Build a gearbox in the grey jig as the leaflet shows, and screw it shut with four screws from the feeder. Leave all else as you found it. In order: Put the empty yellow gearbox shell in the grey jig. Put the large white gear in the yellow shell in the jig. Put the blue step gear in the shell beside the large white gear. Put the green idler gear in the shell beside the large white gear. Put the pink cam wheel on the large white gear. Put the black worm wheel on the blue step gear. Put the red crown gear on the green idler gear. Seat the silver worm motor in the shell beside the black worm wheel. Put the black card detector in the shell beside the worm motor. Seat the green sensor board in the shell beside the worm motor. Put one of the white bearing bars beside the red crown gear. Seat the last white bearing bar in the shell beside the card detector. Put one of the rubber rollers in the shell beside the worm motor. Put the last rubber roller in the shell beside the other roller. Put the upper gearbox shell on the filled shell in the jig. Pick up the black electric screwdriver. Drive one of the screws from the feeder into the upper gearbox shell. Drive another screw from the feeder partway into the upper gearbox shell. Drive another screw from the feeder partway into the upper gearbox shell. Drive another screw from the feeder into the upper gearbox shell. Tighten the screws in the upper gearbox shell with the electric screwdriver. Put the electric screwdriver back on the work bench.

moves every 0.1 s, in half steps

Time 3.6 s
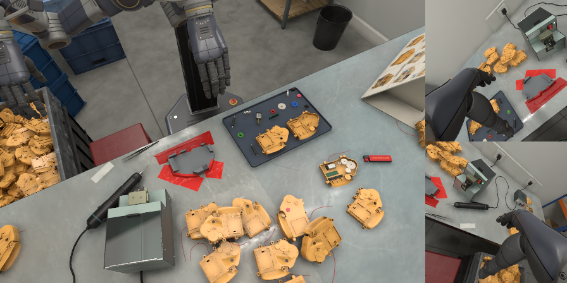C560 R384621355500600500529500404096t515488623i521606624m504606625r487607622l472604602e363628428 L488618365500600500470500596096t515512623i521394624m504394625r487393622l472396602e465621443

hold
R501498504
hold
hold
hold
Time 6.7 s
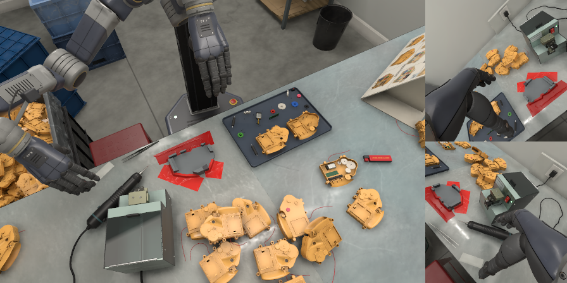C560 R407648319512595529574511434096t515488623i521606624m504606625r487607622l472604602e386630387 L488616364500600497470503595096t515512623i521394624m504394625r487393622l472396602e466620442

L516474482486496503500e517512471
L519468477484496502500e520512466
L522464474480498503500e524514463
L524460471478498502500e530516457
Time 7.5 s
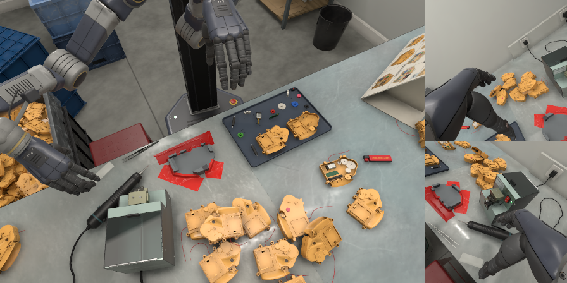C560 R407648319512595529574511434096t515488623i521606624m504606625r487607622l472604602e386630387 L497599350499594467466531589096t515512623i521394624m504394625r487393622l472396602e480628424

L521458476476504496500e563522449
L517462479476506494500e572524451
L516470482477508491500e577524456
L514478484482510492500e582520458
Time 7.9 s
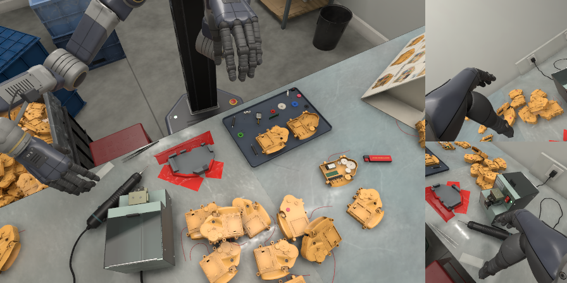C560 R407648319512595529574511434096t515488623i521606624m504606625r487607622l472604602e386630387 L501591344502587450472548583096t515512623i521394624m504394625r487393622l472396602e495633413

L515486488485510491500e588520463
L521492493486510493500e593516468
L526494497489508497500e596512473
L536492503491506498500e597504477
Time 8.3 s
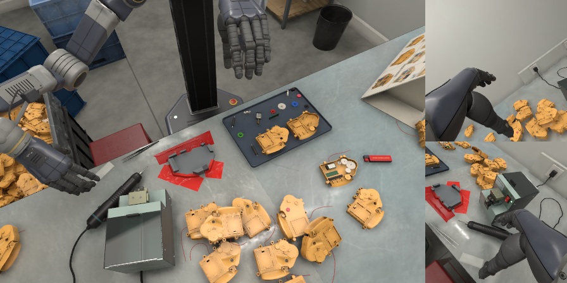C560 R407648319512595529574511434096t515488623i521606624m504606625r487607622l472604602e386630387 L505588341503581441481558579096t515512623i521394624m504394625r487393622l472396602e516636406

L543490508492506500500e599500483
L547490515492506500500e600496489
L551490520492504502500e602492497
L551496524496502501500e604490505
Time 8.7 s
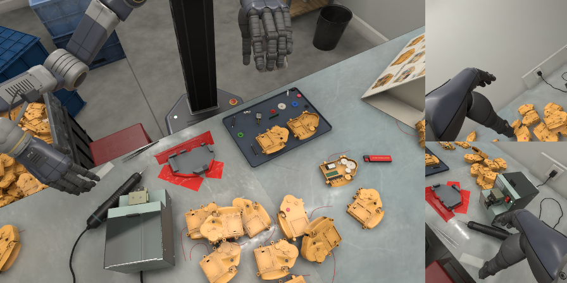C560 R407648319512595529574511434096t515488623i521606624m504606625r487607622l472604602e386630387 L515586343501577436484563576096t515512623i521394624m504394625r487393622l472396602e539635403

L551504528e604488513
L549514531501502498500e603490523
L546524534505502497500e599490531
L545534538510502498500e595488540
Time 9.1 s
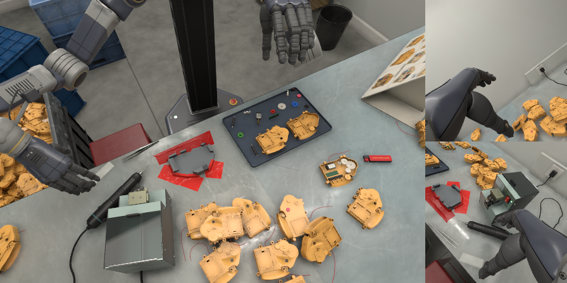C560 R407648319512595529574511434096t515488623i521606624m504606625r487607622l472604602e386630387 L526590350502578437486562577096t515512623i521394624m504394625r487393622l472396602e561633408

L545542540514500497500e590488547
L544548543516498496500e584486553
L542554545520498497500e576488557
L541558549522498498500e569488561
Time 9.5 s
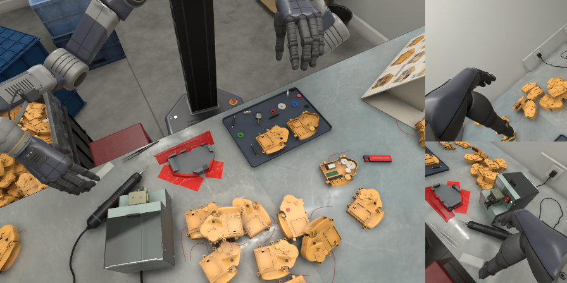C560 R407648319512595529574511434096t515488623i521606624m504606625r487607622l472604602e386630387 L535601359504585447487553584096t515512623i521394624m504394625r487393622l472396602e580630420

L540560552523496500500e564488564
L537562555523496500500e554488567
L535562555525494500500e548488566
L533560558525494502500e540488566
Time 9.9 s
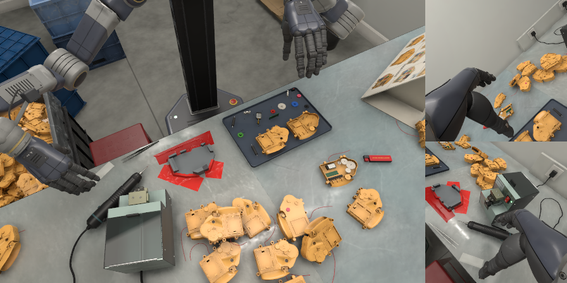C560 R407648319512595529574511434096t515488623i521606624m504606625r487607622l472604602e386630387 L543616371506593463484537591096t515512623i521394624m504394625r487393622l472396602e593628435

L529556559526494504500e535490563
L525552558524492504500e529490559
L522548556522492505500e521490557
L518544553522492505500e520490553
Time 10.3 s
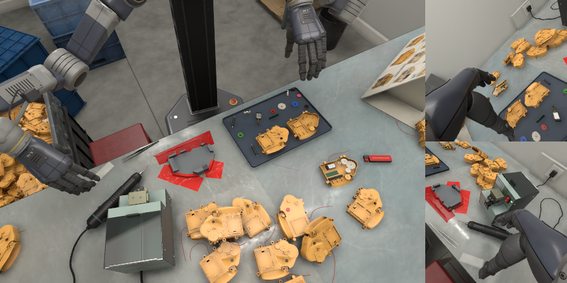C560 R407648319512595529574511434096t515488623i521606624m504606625r487607622l472604602e386630387 L549628384504598481478520596096t515512623i521394624m504394625r487393622l472396602e600626449

L515538550519494503500e514490546
L514532546517494504500e510494541
L510526541516494504500e508494533
L506522533511494503500e507494527
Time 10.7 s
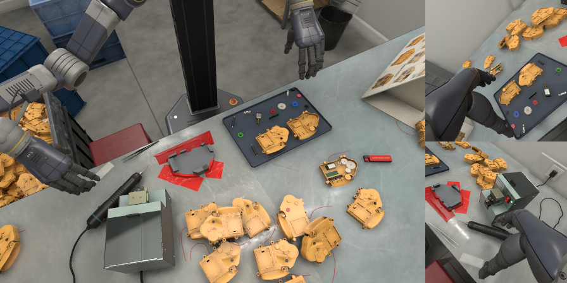C560 R407648319512595529574511434096t515488623i521606624m504606625r487607622l472604602e386630387 L552636395502600495473506596096t515512623i521394624m504394625r487393622l472396602e602625459

L504516526509496502500e505496521
L503510520507498502500e502496516
L501506512
L501502506
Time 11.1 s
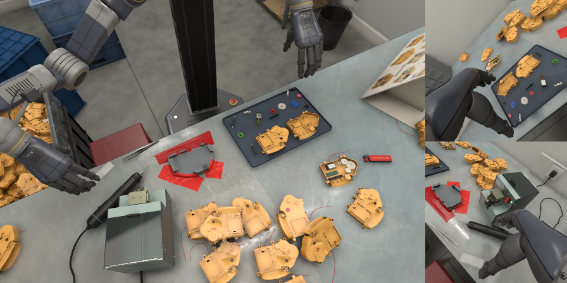C560 R407648319512595529574511434096t515488623i521606624m504606625r487607622l472604602e386630387 L552639399500600500471500596096t515512623i521394624m504394625r487393622l472396602e603624463

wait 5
L501498504
hold
hold
hold
Li499500500m500504500
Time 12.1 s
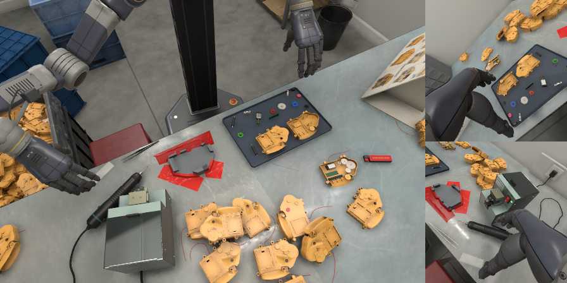C560 R407648319512595529574511434096t515488623i521606624m504606625r487607622l472604602e386630387 L552639400500600499471501596096t515512623i521394624m504394625r487393622l472396602e603624464

Li498500500m500524497r500516501l500505502
Li496500500m501551480r500544493l502529507
Li495500500m502556456r502563465l506558492
Lm502536456r503549448l507559464
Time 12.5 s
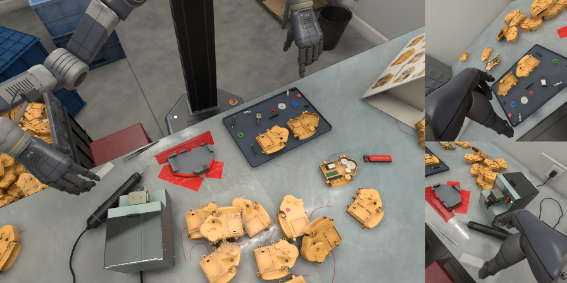C560 R407648319512595529574511434096t515488623i521606624m504606625r487607622l472604602e386630387 L552639400500600499471501596074t515512623i517395624m505451595r488450603l475441605e603624464

Lm501513472r502521456l505535455
Lm501503491r501504479l501509468
Lm500501495r500500496l500499486
Lr500500498
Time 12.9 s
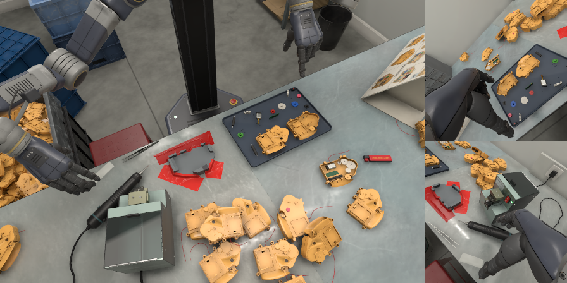C560 R407648319512595529574511434096t515488623i521606624m504606625r487607622l472604602e386630387 L552639400500600499471501596071t515512623i515396624m506457576r490460570l478461563e603624464

Lr500500496l501500496
Ri501500500m501500500r500484501l500495502 Lr500500498
Ri502500500r500456492l502471507 Lr500500498
Rm502500500r502437465l506442492 Lr500500499
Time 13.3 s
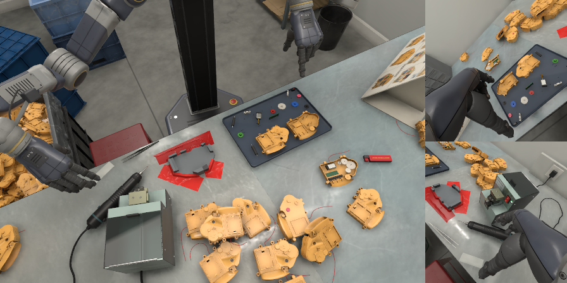C560 R407648319512595529574511434096t515488623i522605624m505606625r487576619l473587608e386630387 L552639400500600499471501596071t515512623i515396624m506457575r490460567l479461560e603624464

Ri502500500r503451448l507441464
Rr502477456l505465455 Lr500500499
Rr501496479l501492465
Rr500500495l500500488
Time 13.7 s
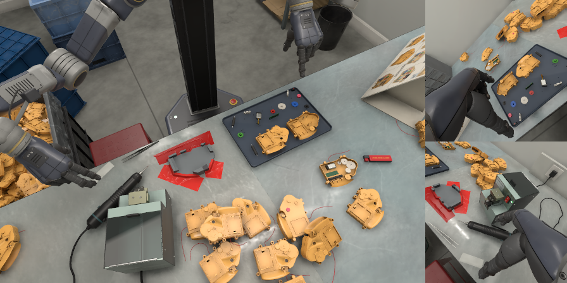C560 R407648319512595529574511434096t515488623i524605624m506606625r490539570l478539563e386630387 L552639400500600499471501596071t515512623i515396624m506457575r490460566l479461560e603624464

R502500501t500502501i500496501m500498500r500501496l501500494 Lt500498501i500502501
R505508495t500510501i500486501m500489500 L504506499502496500500t500489501i500511501e504494499
R509520485t500511501i500486501m500488500 L508516492502490500500t500488501i500512501e506488500
R514534476t500513501i500489500m500488500 L514530482500482500500t500489502i500505501e504484501
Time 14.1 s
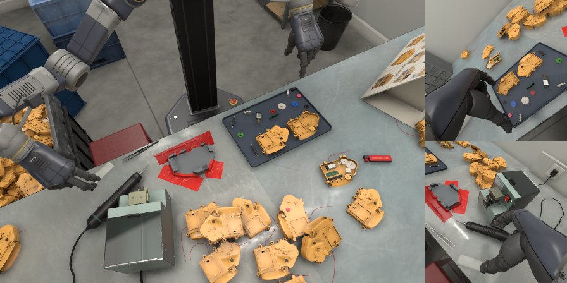C560 R408651316512595529574511434081t515498624i524592626m506596625r490540566l479539560e387630386 L554641398500600500466500594056t515503624i515407626m506457575r490460566l479461560e603623463

R521544468t500512500i500491500m500488500 L520542474500474500500t500484503i500513502m500500498r500500498l500499499e501496496
R520548464t500506500i500496500m500490500 L525552467498470500500t500501499i500501499m500500499r500500499l500499500e493514487
R520546464498502500500t500505500i500496500m500495500 L528556462498466500500t500501498i500499499e491524480
R517538471t500504500i500499500 L528558462500466500500t500507498i500495498m500500501r500500501l500500501e487524474
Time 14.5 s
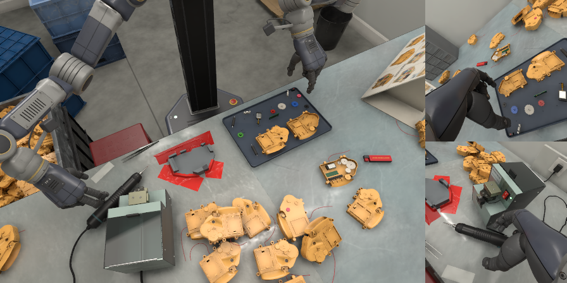C560 R413662308512595529574511433064t515506624i524586626m506586625r490540566l479539559e392630382 L559653390500600500444499583051t515498625i515409626m506457573r490460565l479460559e603625461

R514528480t500516499i499493499m500494499r500500498l500501499 L526558465500466500500t500500499e487524474
R508514490t500501500i500500499m500499500r500500499l500501500 L528558464500466498500t500484501i501519500m500500499r500500499l500500499
R503504497t500499500i500501500 L529558462500466498500t500499500i499500500m500500501r500499500l500501500
Ri500503500r500500501l500500501 L529556460500470500500t500502500m500500501r500500501
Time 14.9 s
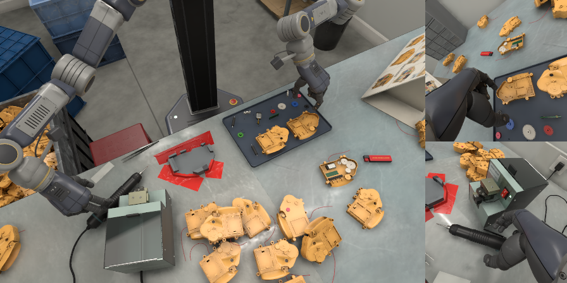C560 R414665305512595528574510433059t515511624i524585625m506584625r490540565l479540559e395629381 L566667381500600501425499566041t515492625i515416626m506457574r490460566l478461559e599630455

L529554460498476500500m500500501r500500501l500500501
Rt500499500 L525540467498484500500t500503499
L517526477500492500500i501499500e495502487
L510512489
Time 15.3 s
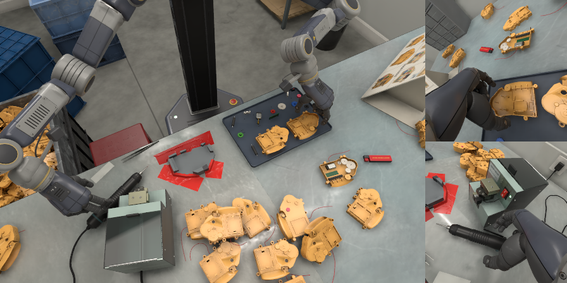C560 R414665305512595528574510433060t515510624i523584625m506585625r490540566l479539560e394629381 L570675374499600501418499557050t515497624i515409625m506457575r490460566l478461560e596634451

L504502499
hold
hold
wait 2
R501496504
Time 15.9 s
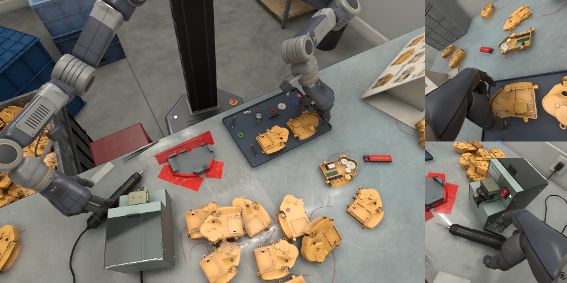C560 R414665306512595528574510433060t515510624i523584625m506585625r490540566l479539560e394629381 L571675374499600501418499558050t515498624i515409625m506457575r490460566l478461560e597634451

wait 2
R501498504
hold
L500500502
L500508502498500499500
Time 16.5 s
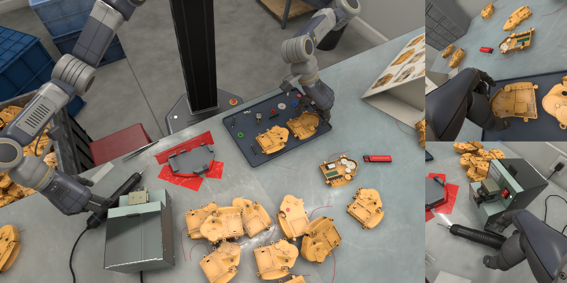C560 R414665306512595528574510433060t515510624i523584625m506585625r490540566l479539560e394630381 L571675374499600501418499558050t515498624i515409625m506457575r490460566l478461560e596634451

L499518504
L499520504
L500518502
L500510502
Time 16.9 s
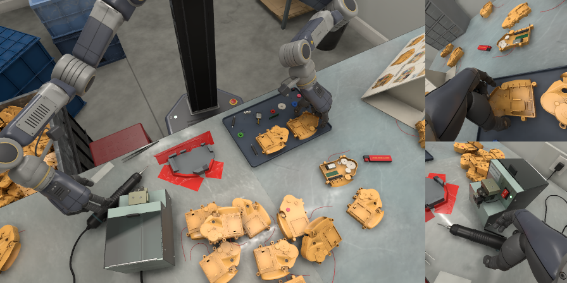C560 R414665306512595528574510433060t515510624i523584625m506585625r490540566l479539560e394630381 L570679374500600500418500558050t515498624i515409625m506457575r490460566l478461560e596636453

hold
hold
Lt500497500i500502500
R500498502 Lt500494500i500505500
hold
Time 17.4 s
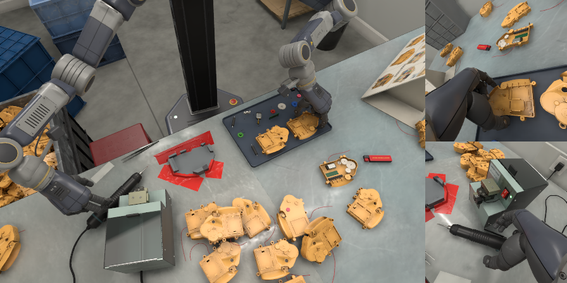C560 R414665306512595528574510433060t515510624i523584625m506585625r490540566l479539560e394630381 L570680374500600500418500558045t515494624i515412625m506457575r490460566l478461560e596636453

Lt500495500i500505500
Lt500495500i500505500
hold
Lt500496500i500504500m500500499r500500499l501500499
Lt500489500i500511500m500500497r500500497l501500497
Lt501483499i501517499
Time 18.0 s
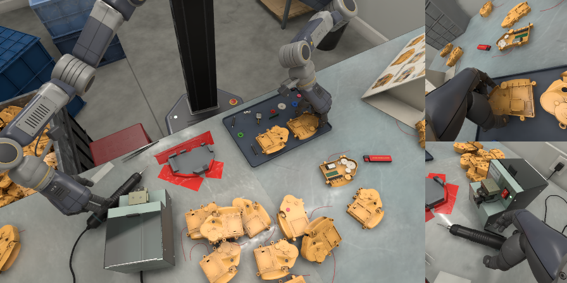C560 R414665306512595528574510433060t515510624i523584625m506585625r490540566l479539560e394630381 L570680374500600500418500558040t515491624i515416625m506456574r490460565l479461559e596636453

Lt501482499i501517499m500500497r500500497l501500497
Lt501482498i501518498m500500497r500500497l501500497
Lt501482498m500500497r500500497
Lm500500497r500500497l500500498
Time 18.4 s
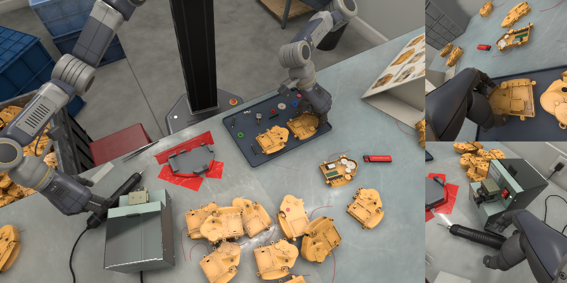C560 R414665306512595528574510433060t515510624i523584625m506585625r490540566l479539560e394630381 L570680374500600500418500558038t515489624i514416626m506456570r490460561l479461555e596636453

Li502518498m500500497r500500497l500500498
L500494502
L500488502m500500497r500499497l500499498
L498474500
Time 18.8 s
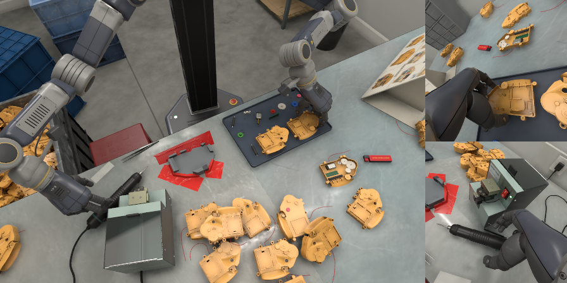C560 R414665306512595528574510433060t515510624i523584625m506585625r490540566l479539560e394630381 L570679374500600500418500557038t515490624i515417625m506456566r491460559l479460553e596636453

L493462498m500500497l500499498e505484480
L473462492e499484463
L451466486m500499498r499499499l500499499e486494446
L429478479498500500500e472500429
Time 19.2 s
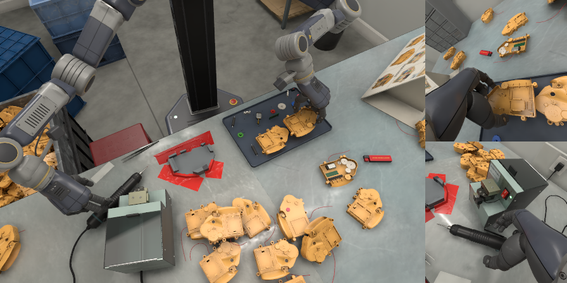C560 R414664306512595528574510433060t515510624i523584625m506585625r490540566l479539560e394630381 L564671372500600500418500558038t515490624i515417625m506456563r490459557l479459551e595633445

L413492473e461504419
L406498470498500500500r500498499e450504416
L406500470499500502500e443504422
L406500472497500503500e438502427
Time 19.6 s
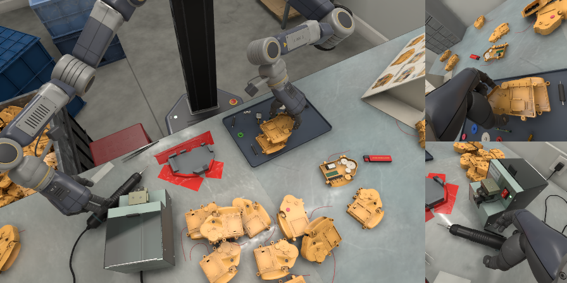C560 R414665306512595528574510433060t515510624i523584625m506585625r490540566l479539560e394630381 L544670365499600499418500558039t515490624i515417625m506455563r490457556l478459551e584634427

L406500472e435500432
L408500472e430498435
L406498472497500503500e426496443
L406498472e423492447
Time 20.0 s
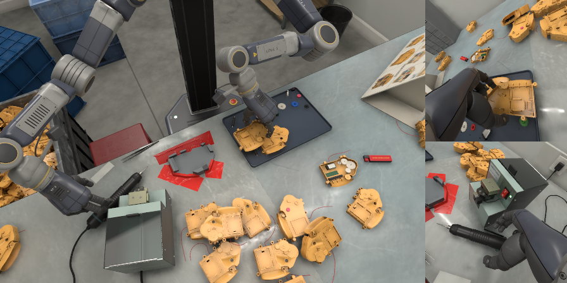C560 R414665306512595528574510433060t515510624i523584625m506585625r490540566l479539560e394630381 L523670358498600497418500557039t515490624i515417625m506455563r490457556l478459551e569633413

L408500472e420490452
L408500472497500503500e419486457
L406498472
L406498470497500503500
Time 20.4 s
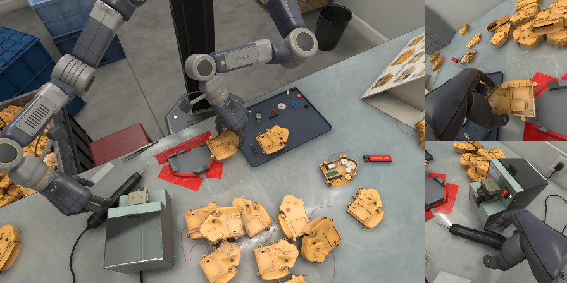C560 R414665306512595528574510433060t515510624i523584625m506585625r490540566l479539560e394630381 L501670351497600496418500557039t515490624i515417625m506455563r490457556l478459551e550630403

L408500472
L415500474496500501500
L424504478e420478487
L444510483e443482494
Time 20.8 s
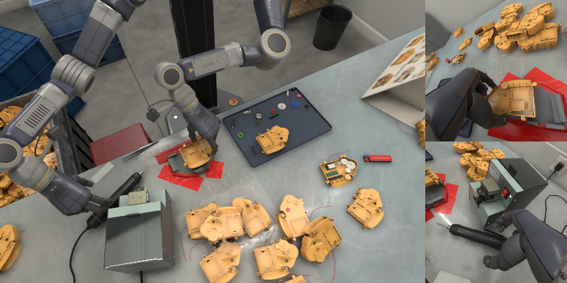C560 R414665306512595528574510433060t515510624i523584625m506585625r490540566l479539560e394630381 L482671345497600494418500557039t515490624i515417625m506455563r490457556l478459551e531627399

L469514491499500502500
L489510499
hold
hold
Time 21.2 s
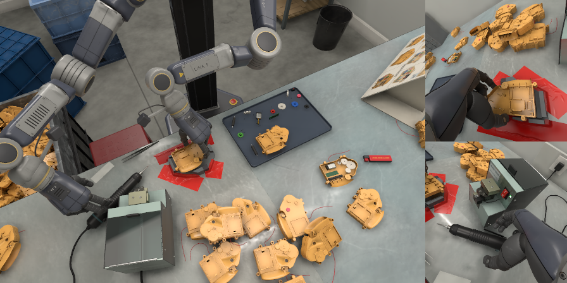C560 R414665306512595528574510433060t515510624i523584625m506585625r490540566l479539560e394630381 L477673343496600494418500557039t515490624i515417625m506455563r490457556l478459551e526626399

hold
L502500501
L505502503502498500500
L505502503
